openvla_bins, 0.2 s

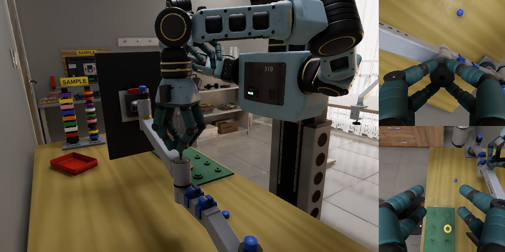R 50 -187 730, 38 87 -33, -85 18 -50, 48, tips 19 -32 131, 19 32 131, -19 32 131, -19 -32 131. L -20 34 521, 4 96 27, 86 11 -50, 9, tips 19 12 129, 19 -13 129, -19 -10 129, -19 12 129. Base. Camera 1180, -4 -96 -27

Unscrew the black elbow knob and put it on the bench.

128 128 128 128 128 128 111 128 128 128 128 128 128 128 128 128 128 128 128 127 119 125 128 128 128 0 128 128 128 128 128 128 128 128 128 128 128 128 128 128 128
